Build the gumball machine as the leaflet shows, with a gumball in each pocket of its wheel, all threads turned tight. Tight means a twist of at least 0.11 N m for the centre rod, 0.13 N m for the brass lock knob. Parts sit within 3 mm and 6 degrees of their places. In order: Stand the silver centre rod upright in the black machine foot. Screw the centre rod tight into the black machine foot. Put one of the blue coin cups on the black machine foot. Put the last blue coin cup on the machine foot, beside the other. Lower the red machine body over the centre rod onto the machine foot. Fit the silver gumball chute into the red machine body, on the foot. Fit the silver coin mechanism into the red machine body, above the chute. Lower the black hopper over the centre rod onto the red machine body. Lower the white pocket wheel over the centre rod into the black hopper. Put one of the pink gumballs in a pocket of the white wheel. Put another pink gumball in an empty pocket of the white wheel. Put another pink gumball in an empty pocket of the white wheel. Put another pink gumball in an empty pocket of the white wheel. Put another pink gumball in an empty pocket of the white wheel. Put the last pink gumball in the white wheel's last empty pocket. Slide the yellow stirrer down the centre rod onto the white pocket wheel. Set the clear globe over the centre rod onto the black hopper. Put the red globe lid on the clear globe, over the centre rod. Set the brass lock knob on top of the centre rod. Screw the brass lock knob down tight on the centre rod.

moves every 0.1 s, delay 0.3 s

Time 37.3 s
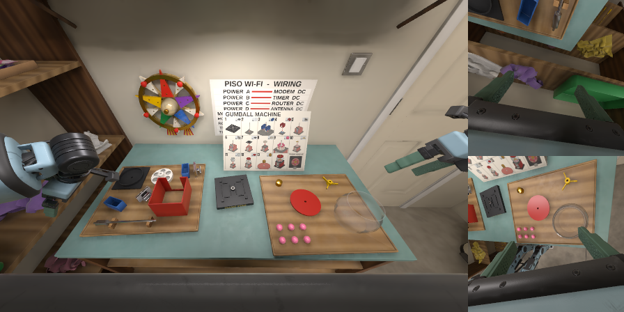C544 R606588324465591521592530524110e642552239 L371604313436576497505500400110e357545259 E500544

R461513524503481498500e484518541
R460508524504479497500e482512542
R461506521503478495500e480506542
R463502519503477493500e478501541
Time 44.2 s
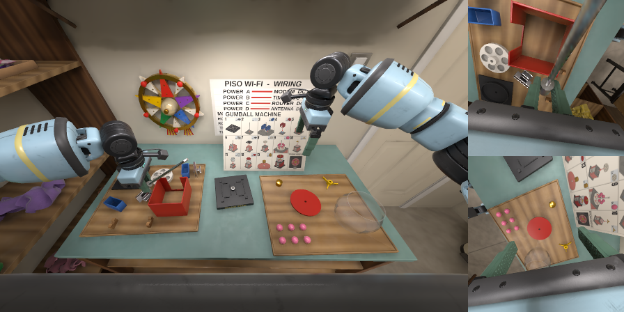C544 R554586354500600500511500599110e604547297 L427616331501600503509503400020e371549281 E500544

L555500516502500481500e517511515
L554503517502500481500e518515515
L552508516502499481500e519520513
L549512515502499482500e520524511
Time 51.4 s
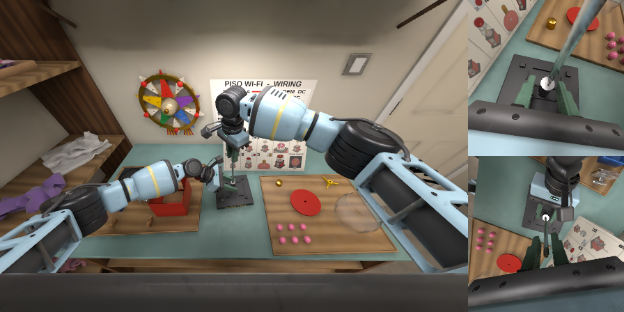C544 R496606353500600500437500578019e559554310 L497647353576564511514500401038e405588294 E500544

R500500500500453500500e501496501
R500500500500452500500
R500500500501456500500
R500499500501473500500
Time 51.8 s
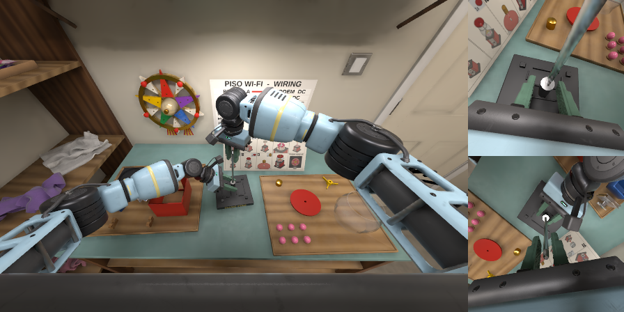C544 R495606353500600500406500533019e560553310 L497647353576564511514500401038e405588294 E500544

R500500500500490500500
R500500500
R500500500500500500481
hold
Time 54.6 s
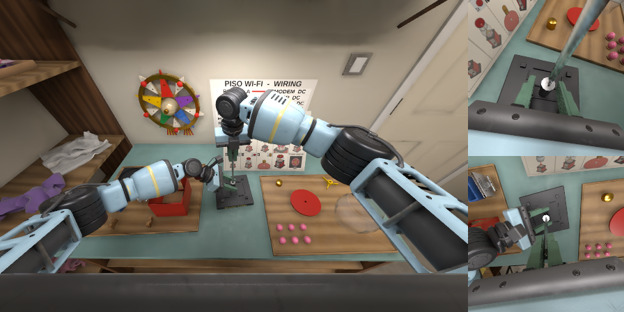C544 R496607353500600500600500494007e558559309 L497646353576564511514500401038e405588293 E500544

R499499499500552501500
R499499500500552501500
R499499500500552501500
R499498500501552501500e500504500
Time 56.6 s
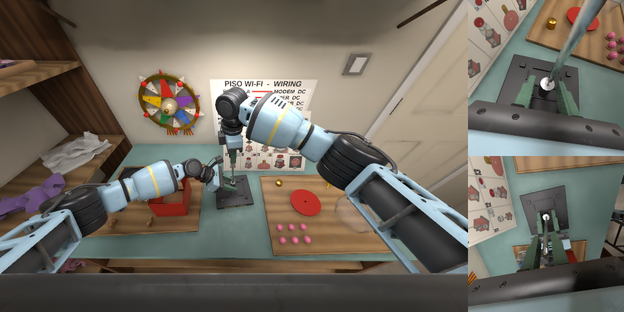C544 R495606353500600500545500411019e558561309 L497647353576564511514500401038e405588294 E500544

R500500500500448500500
R500500500501448500500
R500500500501448499500
R500500501500448499500
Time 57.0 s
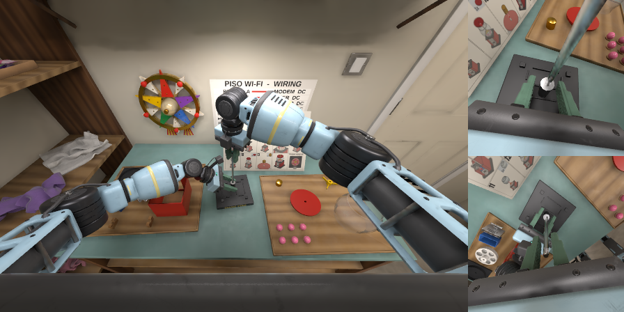C544 R495606353499600500592500460019e559559309 L497647353576564511514500401038e405588294 E500544

R500499501500449500500e501493501
R500500500500449500500
R501500499500448499500
R500500499500448499500
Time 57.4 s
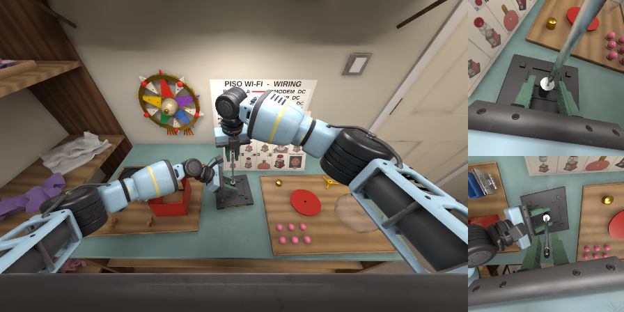C544 R496606353499600500589500545019e559557309 L497647353576564511514500401038e406588293 E500544

R500499500500448500500
R500500500500448500500e502495501
R500500501501448500500
R500500500501448500500
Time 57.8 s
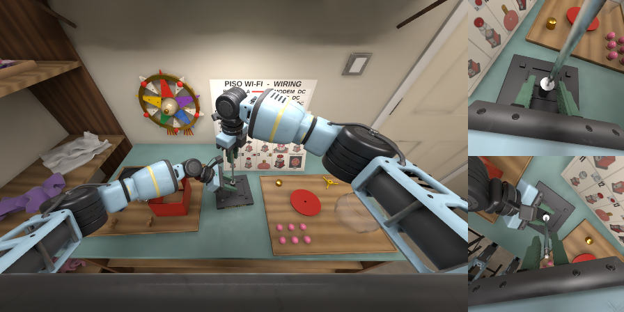C544 R496606353500600500531501595019e559556310 L497647353576564511514500401038e405588293 E500544

R500499500500449499500
R500500500500448499500e499495500
R500500500500448500500
R500500500500448500500
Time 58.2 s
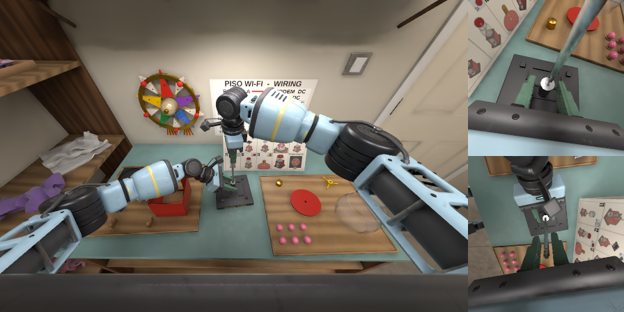C544 R496606353500600500464500593019e559555310 L497646353576564511514500401038e405588293 E500544

R500501500500448500500
R500500500501448500500e501496500
R500500500501448500500
R500500500500460500500
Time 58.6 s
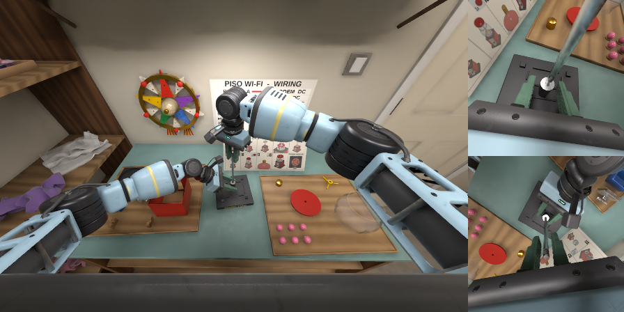C544 R496606353500600500405500531019e559554310 L497646353576564511514500401038e405588293 E500544

R500501500500481500500
hold
R500499500500500500500
R500500500500500500481
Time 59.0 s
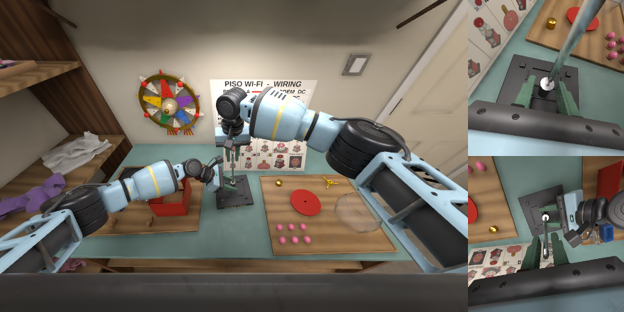C544 R495606353499600500401499485019e560553310 L497647353576564511514500401038e406588293 E500544

hold
hold
hold
R499500500500512500500
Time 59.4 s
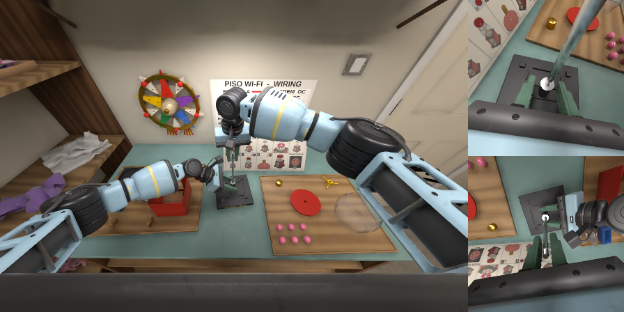C544 R496606353500600500401500485008e560553310 L497647353576564511514500401038e405588294 E500544

R499500500500533500500
R500500500500547501500e500500501
R500500500500552501500
R499500500500552501500
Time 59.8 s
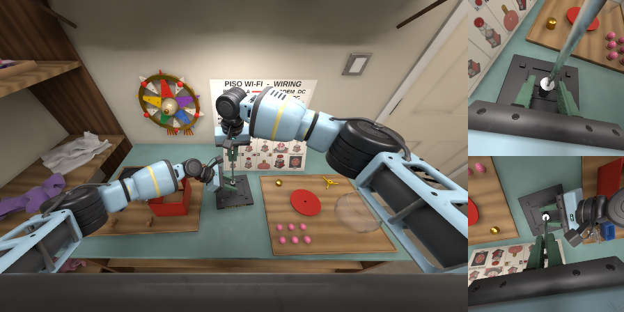C544 R496606353500600500400500508007e559554310 L497647353576564511514500401038e405588294 E500544

R499500500500552501500
R499500500500552501500e501501500
R499500500500552502500
R499500500500552502500
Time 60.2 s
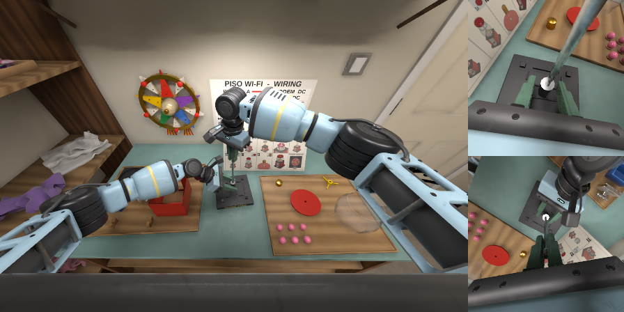C544 R496606353501600500435500576007e559554310 L497647353576564511514500401038e405588293 E500544

R500500500500552501500
R500499500500552501500
R500499500500553501500e501501500
R499499500500552501500
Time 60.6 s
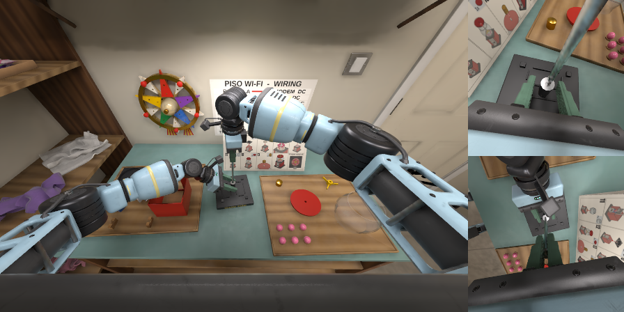C544 R496606353500600500508500600007e559555310 L497646353576564511514500401038e405588293 E500544

R500499500500552501500
R500499500500552501500
R499499500500552501500e501502499
R499499499500552501500
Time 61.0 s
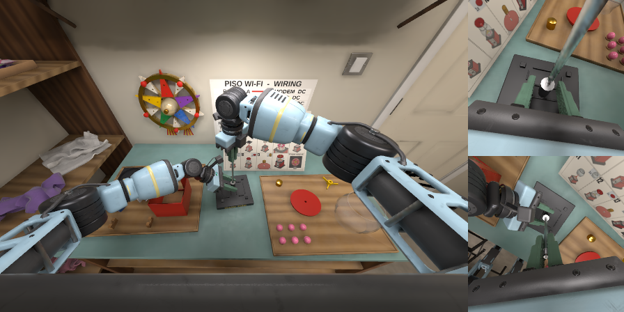C544 R496606353500600500582500557007e559557309 L497646353576564511514500401038e405588293 E500544

R499499499500552501500
R499499500500552501500
R499499500500552501500e500502500
R499499499500552501500
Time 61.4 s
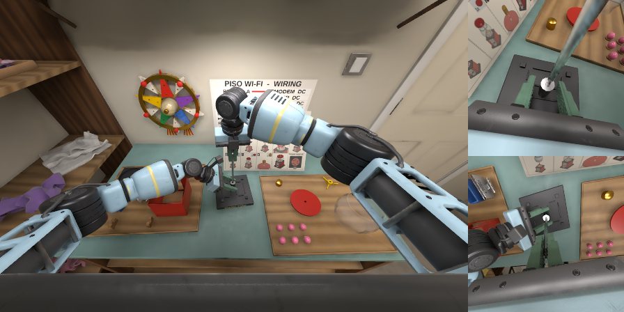C544 R496606353500600500598500481007e559558309 L497646353576564511514500401038e405588293 E500544

R499499499500552501500
R499499500500552501500
R499499500500552501500
R499499500500552501500e500503499
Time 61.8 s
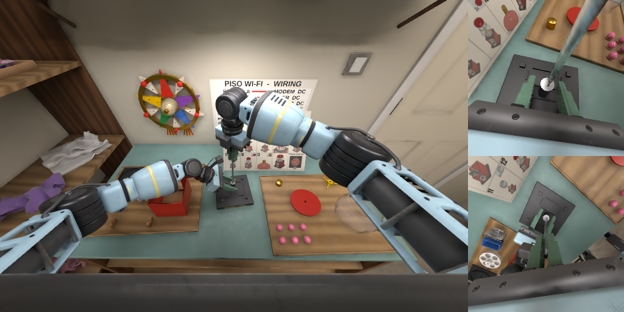C544 R496606353500600500556499417007e558560309 L497646353576564511514500401038e405588293 E500544

R499499500501552501500
R499498500501541501500
R499498500501520501500
hold
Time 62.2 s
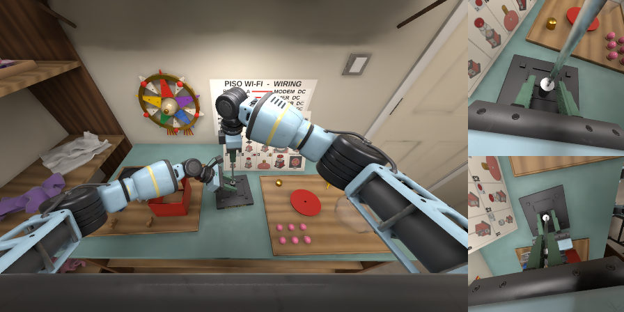C544 R496607353500600500491500400007e557562309 L496646353576564511514500401038e405588293 E500544

hold
R499498500500500501512
hold
R499499500501499500500
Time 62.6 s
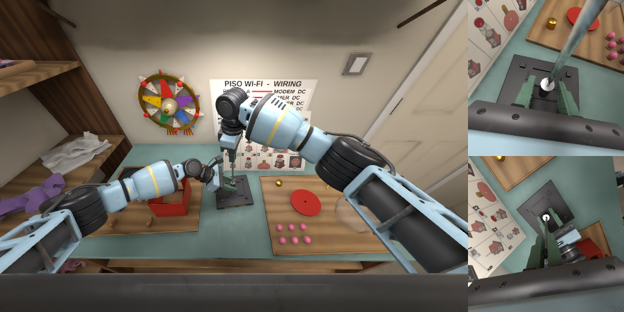C544 R496607353500600500473500404007e557563308 L497646353576564511514500401038e405588293 E500544

hold
R501501500500496500500
R501500500500479500500
R500500500500459500500
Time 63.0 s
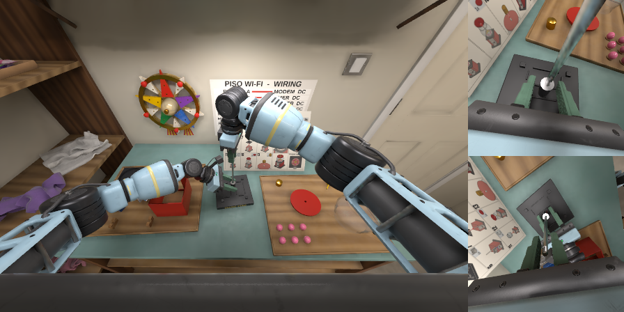C544 R495606353500600500474500404019e557563309 L497647353576564511514500401038e405588293 E500544

R500500500500449499500e502493501
R500500500500448499500
R500500500500448500500
R500500500500448500500
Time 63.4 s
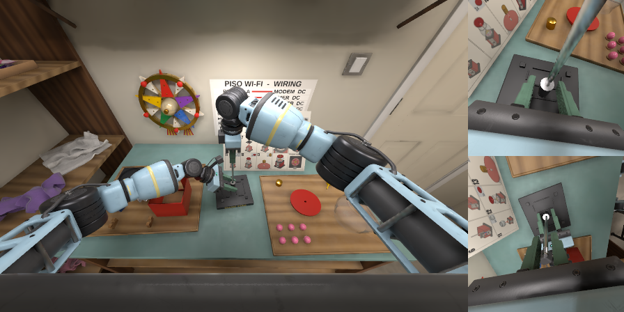C544 R495606353500600500525500403019e558561309 L497646353576564511514500401038e405588293 E500544

R501500500501448500500e503493501
R500500500500448500500
R500499500500448499500
R500500500500448499500
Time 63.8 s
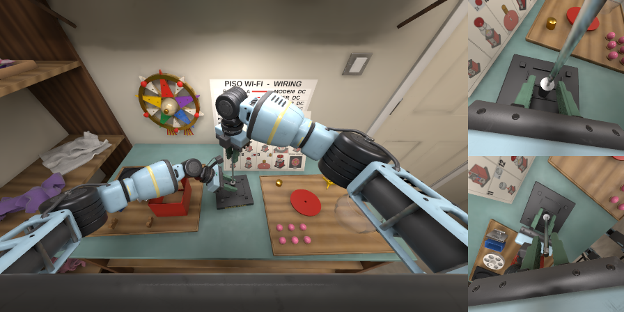C544 R495606353500600500586500449019e559559309 L497646353576564511514500401038e405588293 E500544

R500500500500448500500e502495501
R500500500500448500500
R500500500500448500500
R500499500500448500500
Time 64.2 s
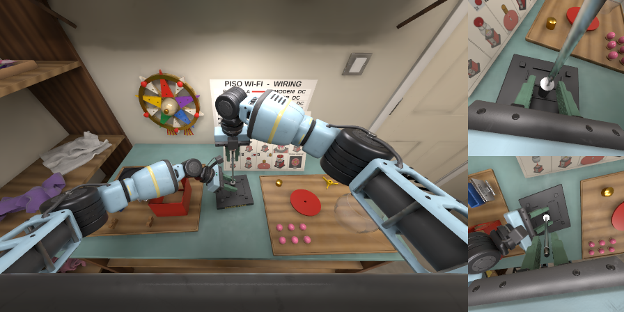C544 R495606353500600500597500526019e559557309 L497647353576564511514500401038e405588293 E500544

R500500500501448500500e501495500
R500500500501448500500
R500500500501447499500
R500501500500447499500
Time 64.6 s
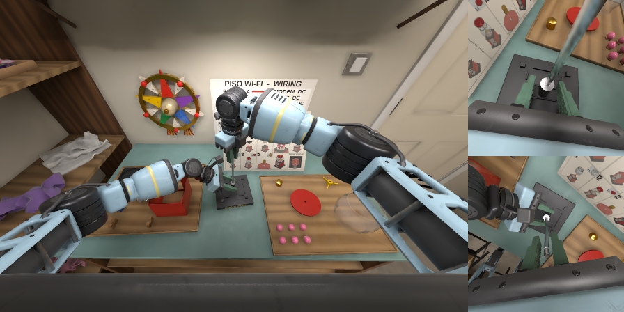C544 R495606353499600500550500587019e559556310 L497647353576564511514500401038e405588293 E500544

R500500500500448499500e501495501
R500499500500448500500
R500500500500448500500
R500499500500448500500
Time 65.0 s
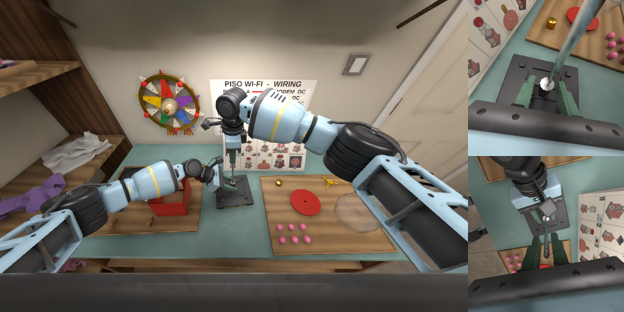C544 R495606353500600500473500596019e559555310 L497647353576564511514500401038e406588293 E500544

R500500500501448500500e501496500
R500500500501448500500
R500500500500448499500
R500501500500451499500
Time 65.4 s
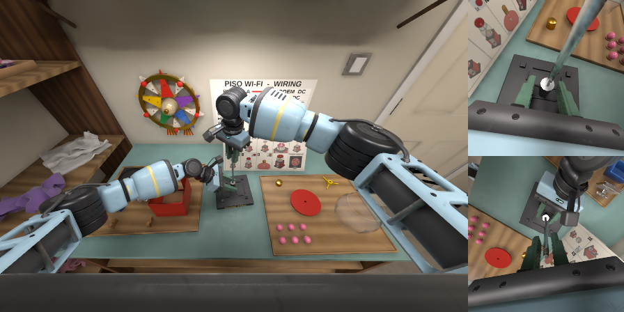C544 R495606353499600500413500549019e560554310 L497647353576564511514500401038e405588293 E500544

R500500500500469500500
hold
hold
R500500500500500500481
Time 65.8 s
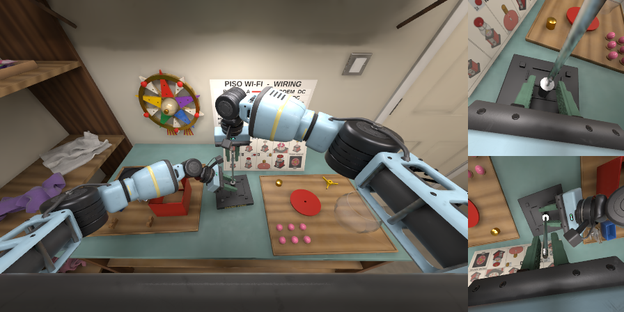C544 R495606353500600500401500486019e560553310 L497647353576564511514500401038e406588293 E500544

hold
hold
hold
R499500500500504500500
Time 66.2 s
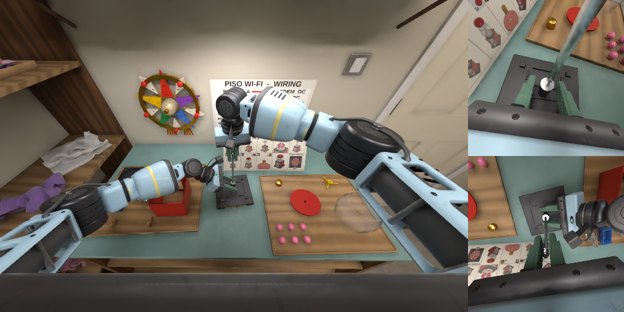C544 R496606353500600500401500484007e560553310 L497647353576564511514500401038e405588294 E500544

R499500500500522500500e501498500
R500500500500542501500
R500500500500551501500
R499500500500552501500
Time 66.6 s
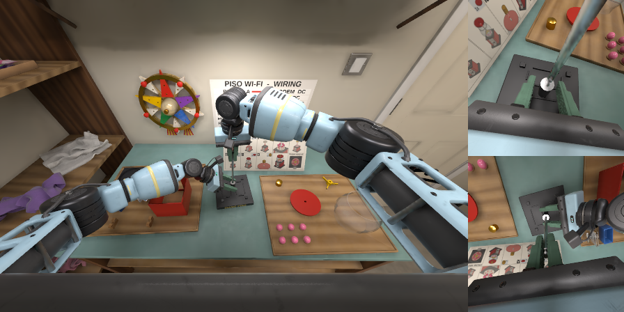C544 R496606353500600500400500498007e559553310 L497647353576564511514500401038e405588293 E500544

R499500500500552501500e500500500
R499500500500552501500
R500500500500552501500
R500500500500552501500
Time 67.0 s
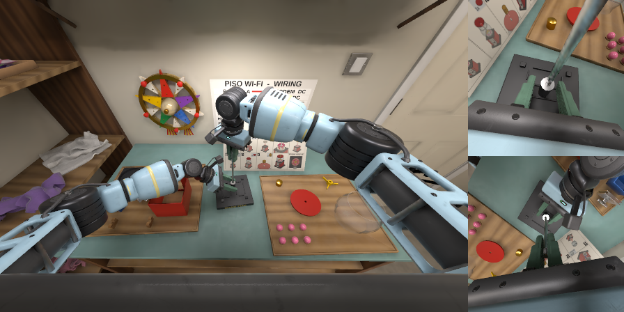C544 R496606353500600500428500569007e559554310 L497646353576564511514500401038e405588293 E500544

R500500500500552501500
R499500500500552501500e501501500
R499500500500552501500
R500500500500552501500
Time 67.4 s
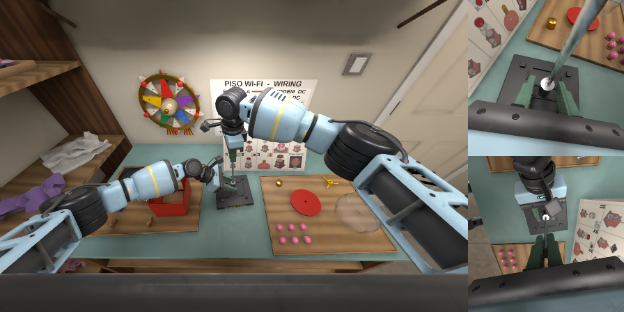C544 R496606353500600500508500600007e559555310 L497646353576564511514500401038e405588293 E500544

R500499500500552501500
R500499500500552501500
R499499500500552501500e501502499
R499499500500552501500
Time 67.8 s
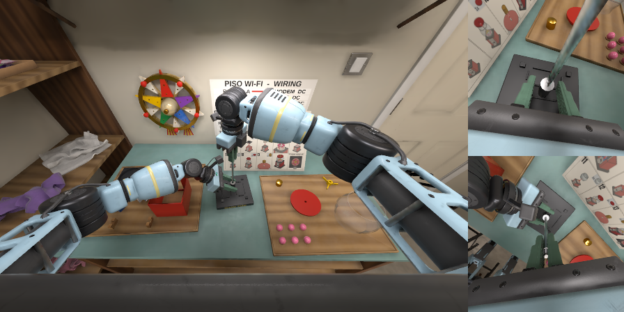C544 R496606353500600499576500565007e559556309 L497646353576564511514500401038e405588293 E500544

R499499499500552501500
R499499499501552501500
R499499500500552501500e500502500
R499499500500552501500
